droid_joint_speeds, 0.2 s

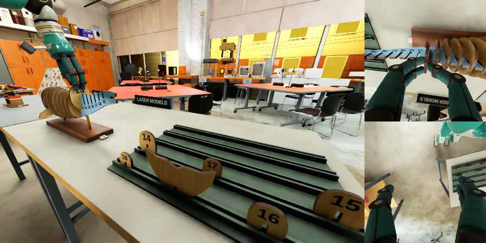R joints 19 147 19 88 -30 109 111, 292 -329 1332, 0 0 -100, 0 100 0, 126, tips 0 -75 146, 12 74 147, -12 74 147. L joints 137 129 -123 87 -79 87 84, 300 647 1022, 17 -8 -98, -18 98 -11, 0, tips 0 10 144, 12 -7 146, -12 -7 146. Torso joints 472. Base. Head 41 20. Camera 178 61 1065, 71 62 -34, 66 -75 0

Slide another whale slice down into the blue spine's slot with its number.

[0.00, 0.00, 0.00, 0.00, 0.00, 0.00, 0.00, 0.00, 0.000, 0.000, 0.000, 0.000, 0.000, 0.000, 0.000, 0.000, 0.000, -0.02, 0.00, -0.05, 0.01, 0.01, -0.07, -0.01, 1.00, 0.000, 0.005, 0.008, 0.000, 0.000, 0.000, 0.000, 0.004, -0.009, 0.000, 0.000, 0.000, 0.00, 0.00, 0.00]
